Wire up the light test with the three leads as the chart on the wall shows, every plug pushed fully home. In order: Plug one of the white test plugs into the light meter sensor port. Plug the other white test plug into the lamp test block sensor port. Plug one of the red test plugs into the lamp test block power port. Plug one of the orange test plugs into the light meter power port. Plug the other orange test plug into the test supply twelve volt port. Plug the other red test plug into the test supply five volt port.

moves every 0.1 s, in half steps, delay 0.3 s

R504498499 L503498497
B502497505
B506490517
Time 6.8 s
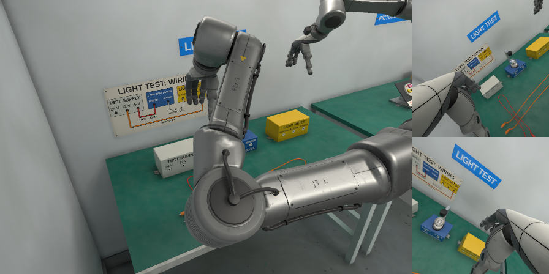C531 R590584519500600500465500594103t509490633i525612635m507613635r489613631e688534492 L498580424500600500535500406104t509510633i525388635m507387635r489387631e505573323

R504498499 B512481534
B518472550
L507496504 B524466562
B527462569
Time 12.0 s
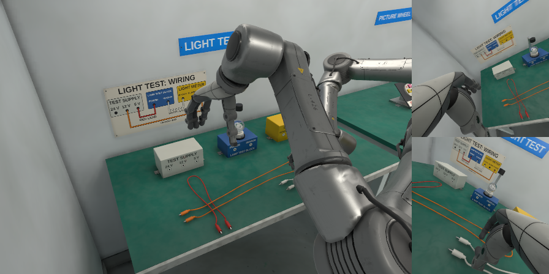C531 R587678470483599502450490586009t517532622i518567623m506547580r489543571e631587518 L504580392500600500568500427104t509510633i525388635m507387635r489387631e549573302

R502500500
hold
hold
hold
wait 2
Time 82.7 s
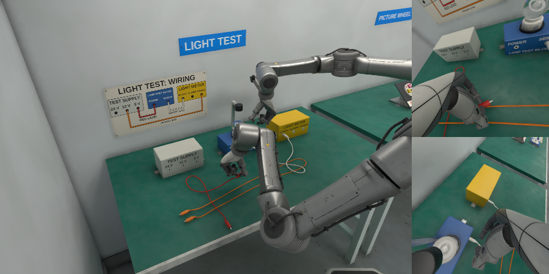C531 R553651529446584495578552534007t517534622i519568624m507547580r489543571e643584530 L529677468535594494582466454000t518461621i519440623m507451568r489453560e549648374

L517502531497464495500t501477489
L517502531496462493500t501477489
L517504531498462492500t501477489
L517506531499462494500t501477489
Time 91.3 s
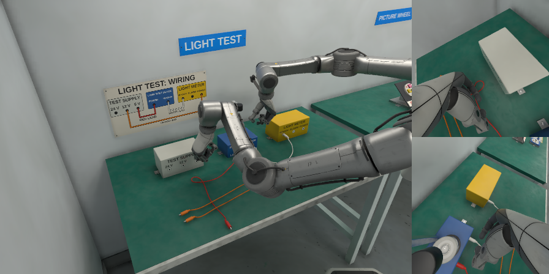C531 R553651529446584495578552534007t517534622i519568624m507547580r489543571e643584530 L499666489540584535574447542009t517467622i518431624m507453580r489457571e540628405

B501503502
B505511508
B511522517
B517534527
B521544535
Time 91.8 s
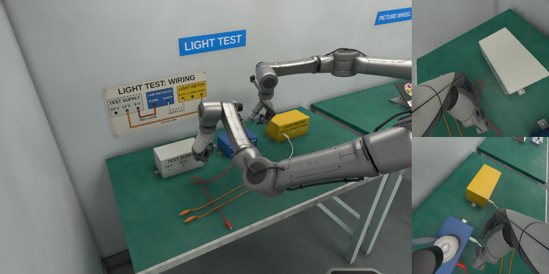C531 R552651528446584494578552534007t517534622i519568624m507547580r489543571e642584529 L499665489540585535574447542009t517467622i518431624m507453580r489457571e540628404

L494502493 B524553541
L501498494502500500500 B526558544
B528561547
B528560547
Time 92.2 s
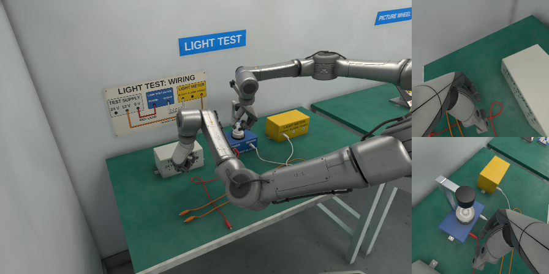C531 R525651513447584490575552540007t517534622i519568624m507547580r489543571e619584522 L475666469537585539570447548009t517467622i518431624m507453580r489457571e526628391

B526557545
B523551540
B520544534
B516533526
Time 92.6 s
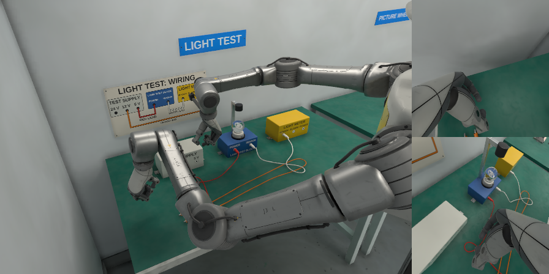C531 R485651482449584483569552550007t517534622i519568624m507547580r489543571e578584505 L442666433532584544563447557009t517467622i518431624m507453580r489457571e503629362

B511521517
B505509508
hold
hold
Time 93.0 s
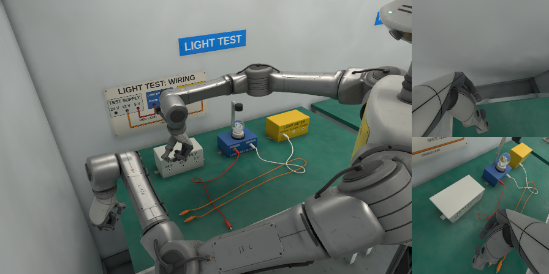C531 R461651459451584479565552556007t517534622i519568624m507547580r489543571e549584489 L422666405528584547557447562009t517467622i518431624m507453580r489457571e488629339

hold
hold
hold
hold
